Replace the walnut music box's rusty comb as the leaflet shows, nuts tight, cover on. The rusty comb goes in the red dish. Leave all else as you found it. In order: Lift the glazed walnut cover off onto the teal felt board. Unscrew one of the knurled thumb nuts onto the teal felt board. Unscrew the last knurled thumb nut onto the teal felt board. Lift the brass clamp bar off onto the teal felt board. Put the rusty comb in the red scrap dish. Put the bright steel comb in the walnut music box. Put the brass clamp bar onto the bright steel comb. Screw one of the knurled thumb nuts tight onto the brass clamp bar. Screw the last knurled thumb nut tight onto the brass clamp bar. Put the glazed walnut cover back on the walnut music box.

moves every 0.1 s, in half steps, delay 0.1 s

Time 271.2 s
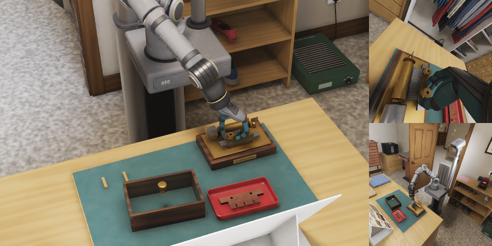C541 R525782568484599501598516491030t513518605i520561605m505560605e459703622

R496502501504334498500
R496504502506334497500
R496504502506334499500
R496504502506338501500t500503500i500497500m500498500e610558474
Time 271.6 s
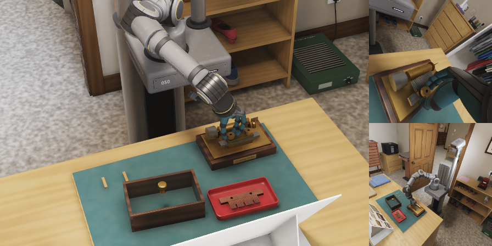C541 R525782567490599489569515571029t513518605i520560605m505560605e466718612

R496502502504358501500t500505500i500495500m500495500
R499500504504386501500t500505500i500495500
R498500502502426502500t500505500i500496500m500495500
R498500502t500504499i500498499m500499499
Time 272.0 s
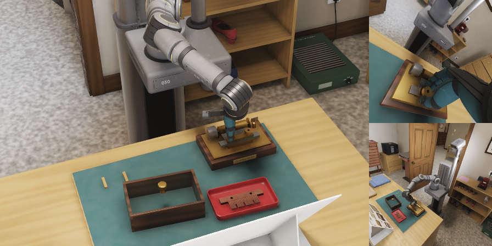C541 R525783568502599487492513599021t513523605i520556606m505556605e482726609

Rt501516494i499492497m500494497
Rt503526489i498487495m499489495
Rt503528487i498486495m499487494
Rt504529486i498485495m499486494
